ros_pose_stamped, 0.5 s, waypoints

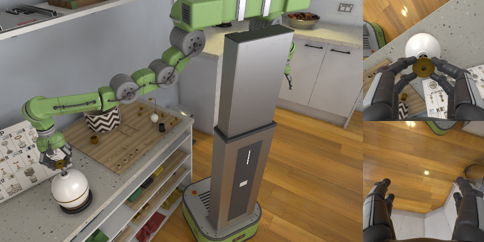R 232 -541 901, 0 0 -100, 71 71 0, 126, tips 18 -74 147, 18 74 147, -18 74 147, -18 -74 147. L 10 803 1010, -3 3 -100, 4 100 3, 26, tips 18 21 146, 18 -21 146, -18 -21 146, -18 22 146. Base. Camera -824 636 1734, 73 -32 -61, -42 -91 -3
right_pose: {position: {x: 0.2321, y: -0.5414, z: 0.9007}, orientation: {x: -0.382, y: -0.924, z: -0.001, w: 0.001}}
right_gripper: {position: 0.1261}
right_thumb: {thumb_x: 0.0184, thumb_y: -0.0738, thumb_z: 0.1467}
right_index: {index_x: 0.0184, index_y: 0.0737, index_z: 0.1467}
right_middle: {middle_x: -0.0184, middle_y: 0.0737, middle_z: 0.1467}
right_ring: {ring_x: -0.0184, ring_y: -0.0737, ring_z: 0.1467}
left_pose: {position: {x: 0.0096, y: 0.8025, z: 1.0100}, orientation: {x: -0.019, y: -1.000, z: -0.015, w: 0.015}}
left_gripper: {position: 0.0258}
left_thumb: {thumb_x: 0.0184, thumb_y: 0.0212, thumb_z: 0.1457}
left_index: {index_x: 0.0184, index_y: -0.0206, index_z: 0.1460}
left_middle: {middle_x: -0.0184, middle_y: -0.0208, middle_z: 0.1459}
left_ring: {ring_x: -0.0184, ring_y: 0.0221, ring_z: 0.1459}
base: {forward: 0.0000, left: 0.0000, turn_left: 0.000}

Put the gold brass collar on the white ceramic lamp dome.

right_pose: {position: {x: 0.2320, y: -0.5411, z: 0.9009}, orientation: {x: -0.382, y: -0.924, z: -0.001, w: 0.001}}
right_index: {index_x: 0.0184, index_y: 0.0736, index_z: 0.1467}
right_middle: {middle_x: -0.0184, middle_y: 0.0736, middle_z: 0.1467}
right_ring: {ring_x: -0.0184, ring_y: -0.0736, ring_z: 0.1467}
left_pose: {position: {x: 0.0090, y: 0.8030, z: 0.9651}, orientation: {x: -0.019, y: -1.000, z: -0.015, w: 0.015}}
left_gripper: {position: 0.0118}
left_thumb: {thumb_x: 0.0185, thumb_y: 0.0169, thumb_z: 0.1444}
left_index: {index_x: 0.0194, index_y: -0.0140, index_z: 0.1442}
left_middle: {middle_x: -0.0174, middle_y: -0.0154, middle_z: 0.1446}
left_ring: {ring_x: -0.0174, ring_y: 0.0155, ring_z: 0.1440}
base: {forward: 0.0001, left: -0.0001, turn_left: 0.000}
